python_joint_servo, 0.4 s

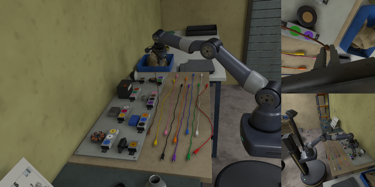R joints 26 62 16 -18 84 -71, 667 -371 130, 12 -40 -91, 67 -64 38, 12. Torso joints 392. Base. Camera 372 1089 684, 26 -85 -46, -96 -24 -11
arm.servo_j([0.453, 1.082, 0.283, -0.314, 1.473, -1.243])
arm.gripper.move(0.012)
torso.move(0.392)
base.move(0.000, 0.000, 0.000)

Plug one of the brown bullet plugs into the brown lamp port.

arm.servo_j([0.461, 1.138, 0.145, -0.156, 1.507, -1.027])
arm.gripper.move(0.000)
